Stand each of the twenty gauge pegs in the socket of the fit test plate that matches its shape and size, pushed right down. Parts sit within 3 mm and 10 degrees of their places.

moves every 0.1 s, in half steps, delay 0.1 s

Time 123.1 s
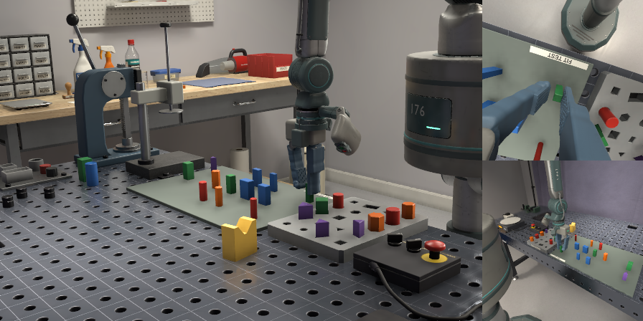C513 R534595573500600500563500423022e550437580

R501498502500500500478
hold
hold
hold
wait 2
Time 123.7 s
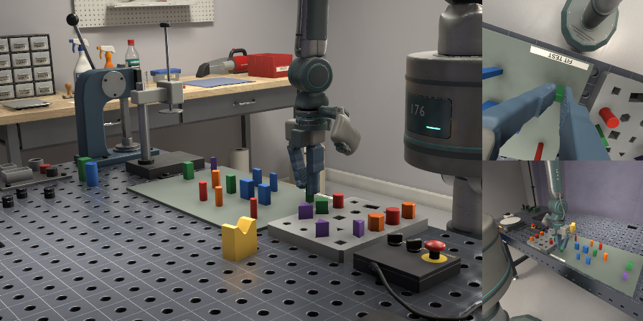C513 R534595573500600500563500423012e550437580

R503488501
R503474501
R502456499
R503444501
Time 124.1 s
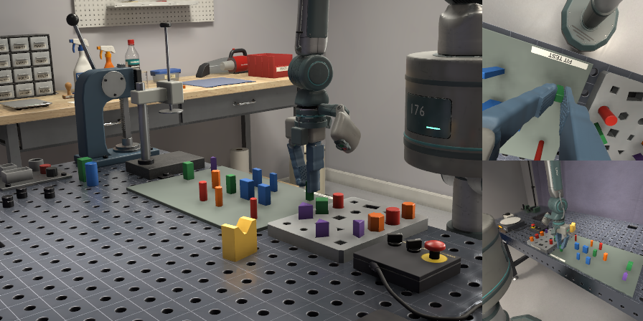C513 R534593573499600500563500423011e551435581

R513436494
R530432480
R552442465
R572464453500502500500
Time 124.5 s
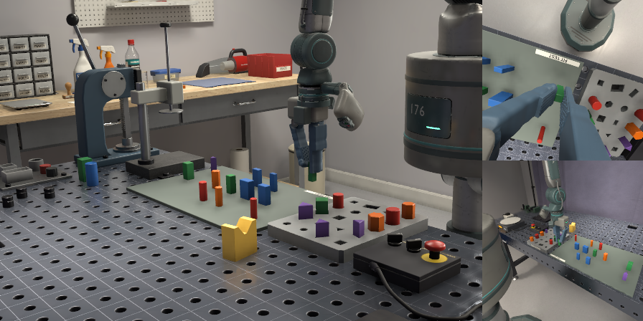C513 R536581572499600499563500422011e558424581

R580494446
R577516448500502500500
R561534461
R538544477
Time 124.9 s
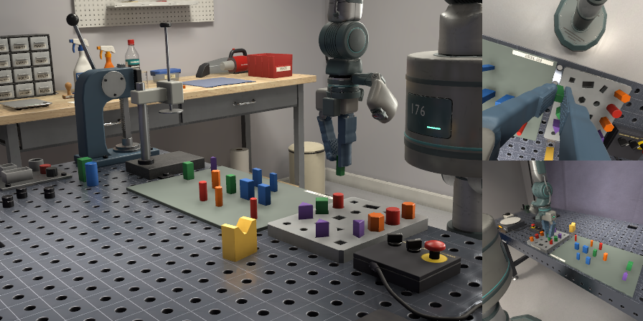C513 R551578561499600500562500422011e567420571

R518546491
R504536500
R501522502500500500500
hold
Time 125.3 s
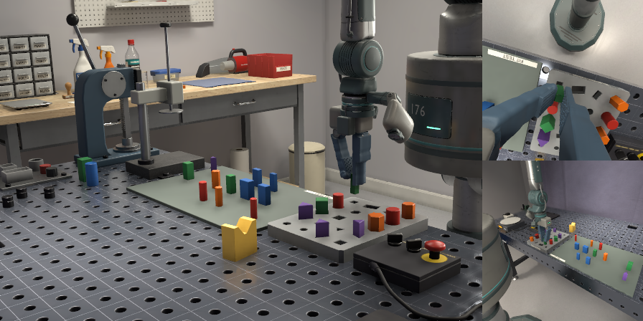C513 R556587558499600500562500422011e565428565

hold
hold
hold
R501504502
R501512502
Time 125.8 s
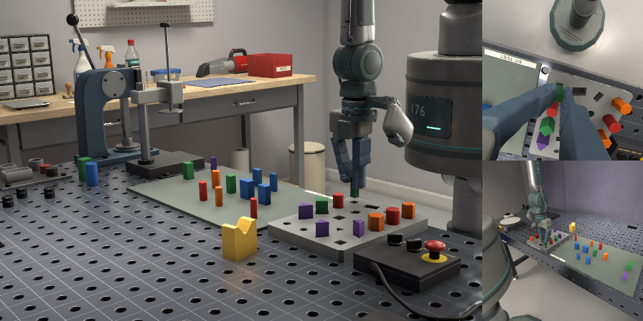C513 R556588558500600500562500422011e564429564

R501514502
R501514502
R501514502
R501516502
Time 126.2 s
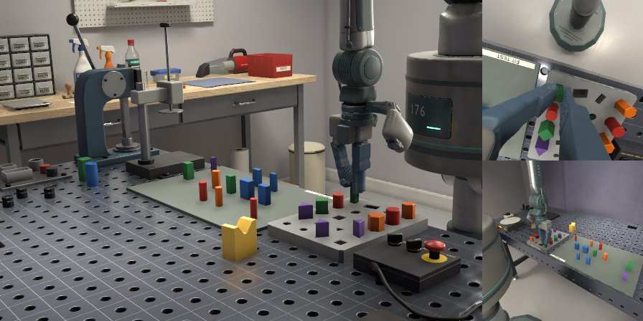C513 R556591558500600500562500422011e563432563

R501520502
R503518501
R503510501
hold
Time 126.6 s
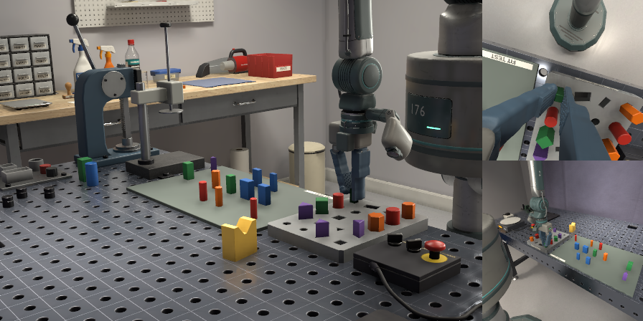C513 R555595558500600500562500421011e561436562

hold
R503502501500500500510
R503502501500500500506
hold
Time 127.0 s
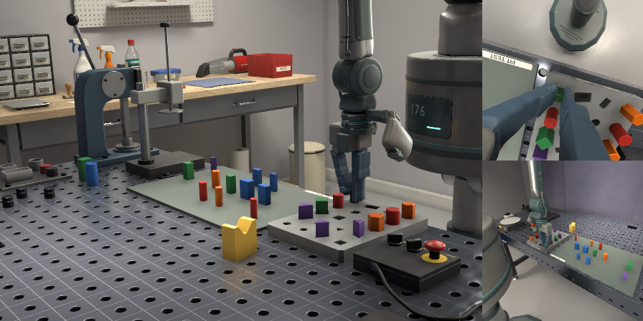C513 R555595558499600500562500422013e561436562

hold
R503496501
R502492499
R502482499
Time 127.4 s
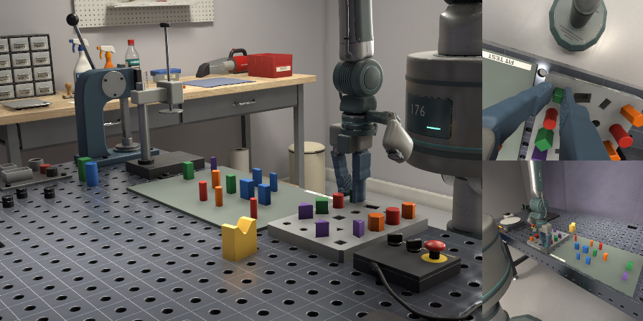C513 R556595558499600500562500422017e561436562

R502466499
R503448501
R503432501
R489430514500502500505
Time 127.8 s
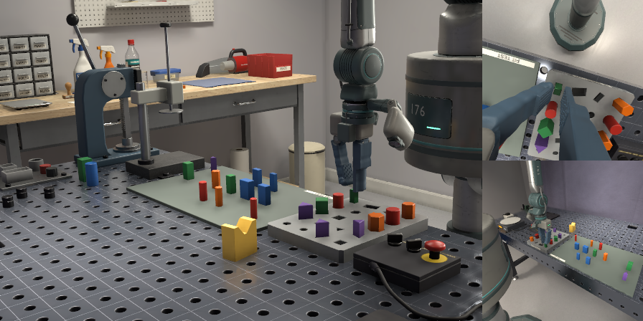C513 R556588557499600500562500422017e564431563

R466438539500506500500
R443458564500510500500
R432478579500514500500
R428492583500514500500
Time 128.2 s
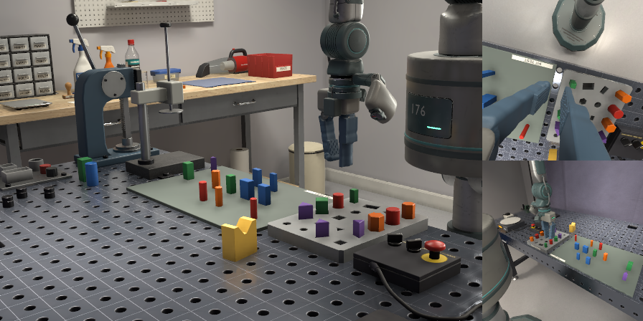C513 R548577566499600499558500419022e565420574

R426496584500514500500
R426498584502512499500
R426498584503514501500
R426500584501514502500
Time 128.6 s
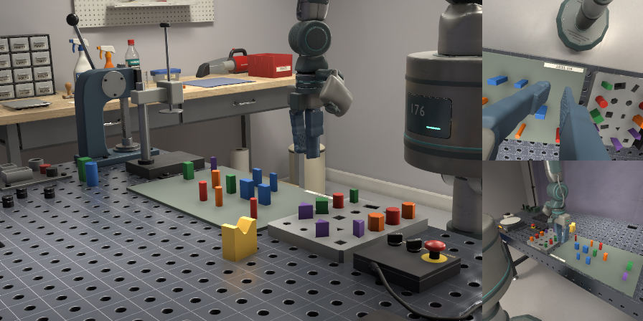C513 R533577583500600499550499414022e558420589

R425500582501514502500
R425500582501512502500
R425498582503512501500
R427498581503512501500
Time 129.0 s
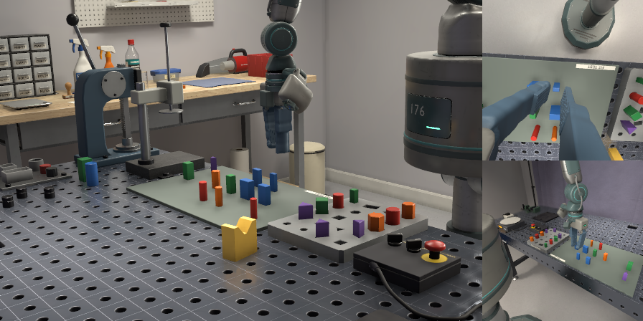C513 R517577600499600499542499409022e552423603

R427498581501514502500
R427498581501514502500
R425498582501514502500
R427498581503512501500
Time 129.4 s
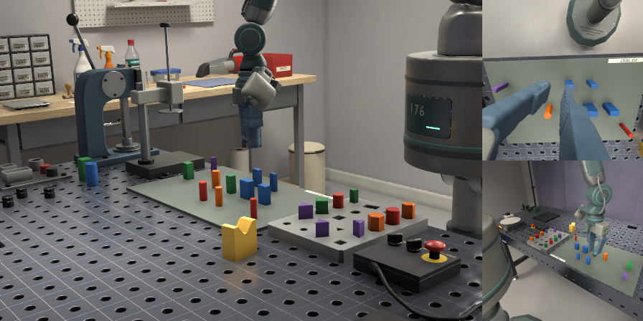C513 R501577617500600499533499406022e548428615

R427498581501512502500
R428500581501512502500
R432506579501514502500
R440516568503512501500
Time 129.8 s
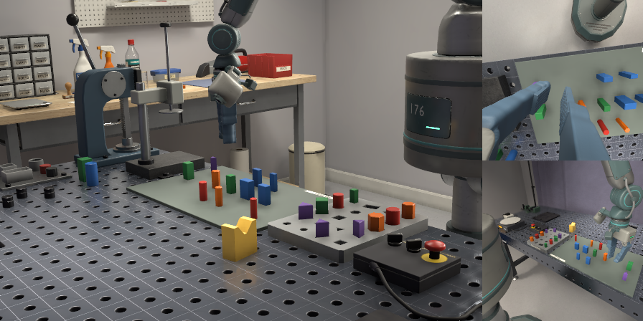C513 R486577634500600499525499403022e545436626

R454526552501508502500
R471532532501506502500
R486528516
R496518504
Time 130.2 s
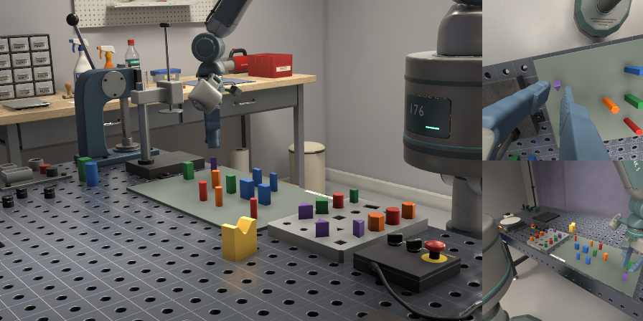C513 R477583644500600499518499402022e541446632

hold
hold
hold
R504498498
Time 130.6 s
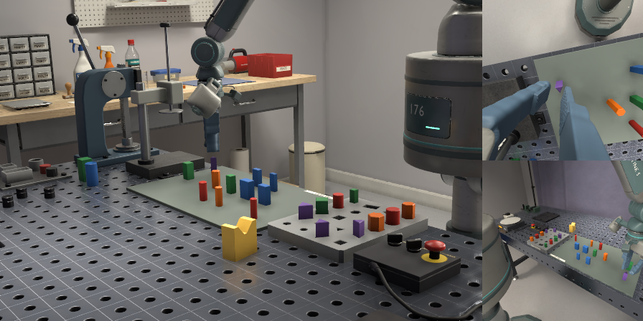C513 R477585644499600500518500402022e540449633

R504500498
R504508498
R502518499
R502530499500502500500
R504536498
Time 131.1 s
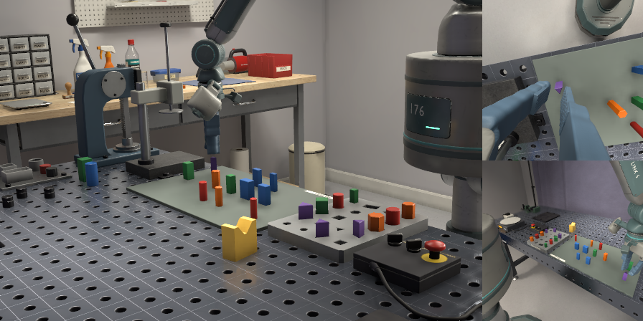C513 R477587644499600500518500402022e539450633

R504532498
R504522498
R501508502
R502502504
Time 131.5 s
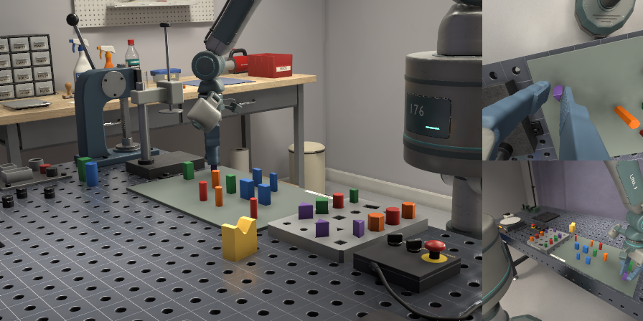C513 R477594644499600500518500402022e538456633

hold
R503498501
R503496501500500500477
hold
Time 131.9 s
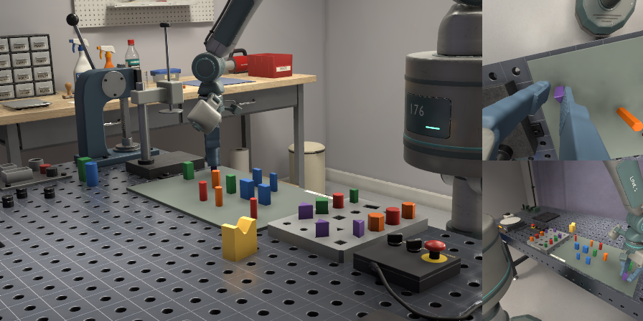C513 R477594644499600500518500402022e537457633

hold
hold
R504494498
R504482498
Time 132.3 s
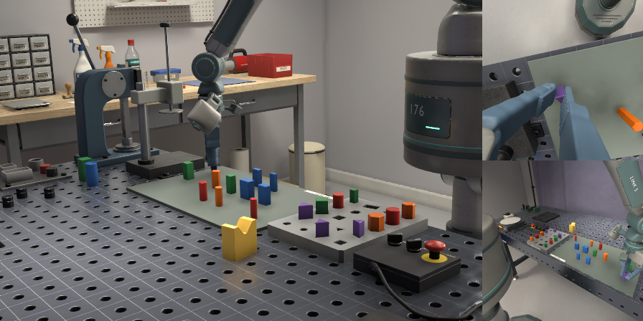C513 R477594645499600500518500402012e538457634

R502466499
R502450499
R504438496
R517430471500498500500
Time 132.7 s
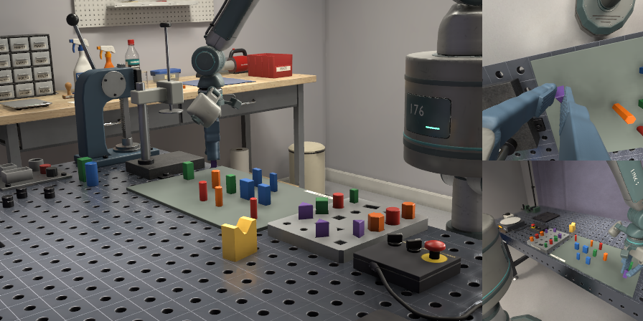C513 R477587645499600500518500402012e540450633

R530432445500496500500
R545450415500494500500
R554474402499494498500
R555492396499494498500
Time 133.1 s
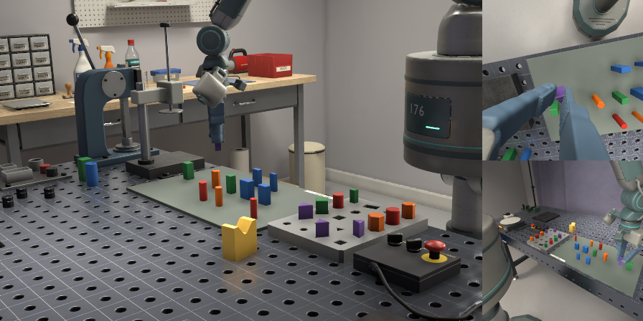C513 R482577635498600500520500402012e543439627

R555496394499494498500
R556498394497496499500
R557496395497496499500
R557496395497494499500
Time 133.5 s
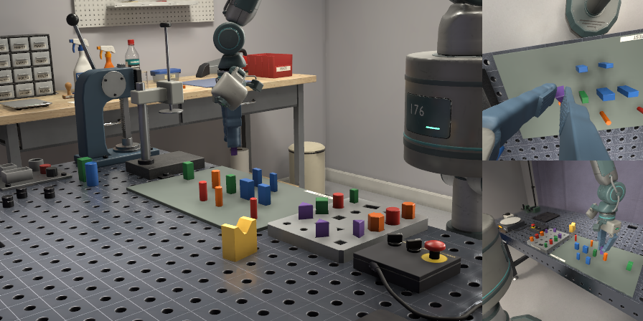C513 R494576611499600500524500403012e547431611

R555496394497494499500
R556498394497494499500
R557498395497494499500
R555496396498494501500
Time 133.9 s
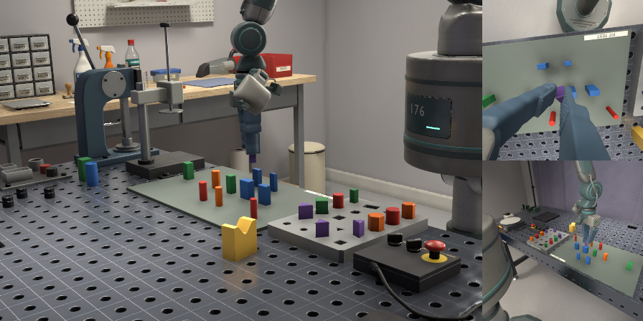C513 R503576592500600499527499404012e549428601

R555496396500494500500
R555498394499494498500
R555498394497494499500
R555498394497494499500
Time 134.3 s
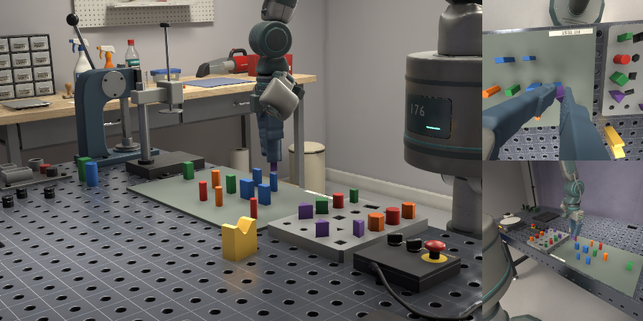C513 R516576568500600499532499405012e556426583

R555496396497494499500
R555498396
R555498396497496499500
R555498396497494499500
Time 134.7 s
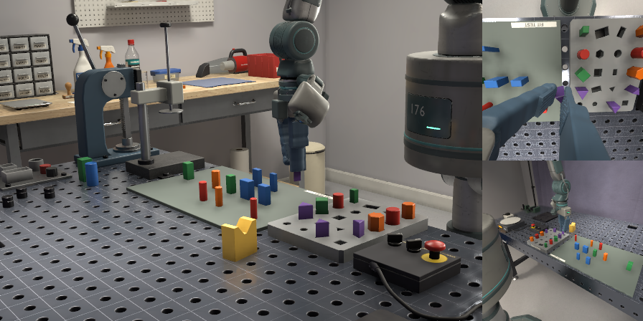C513 R525576549500600498535498406012e562426572

R554500397497492499500
R551510401497494499500
R548522409497496499500
R534538434497496499500
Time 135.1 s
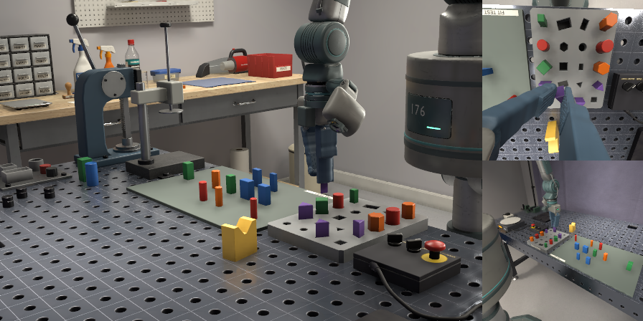C513 R536577528500600498539498408012e569428559

R520548463
R507546487
R502532499498500501500
R502514504
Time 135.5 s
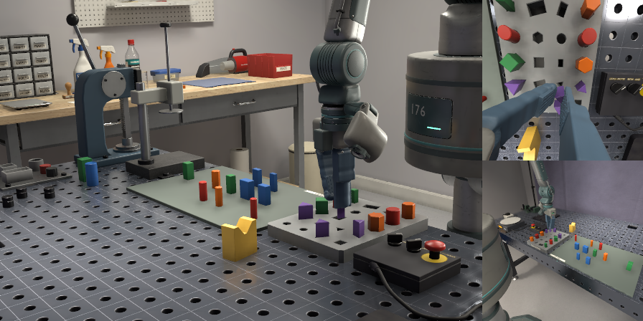C513 R541586518501600497540497409012e571436551

hold
hold
hold
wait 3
R500498504
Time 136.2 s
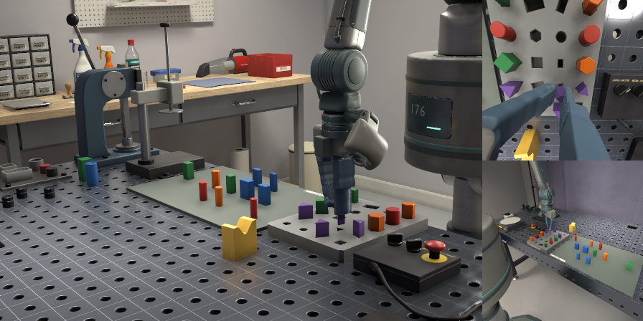C513 R541588518501600497541497409012e570438550

hold
hold
hold
R502502504
R502508504
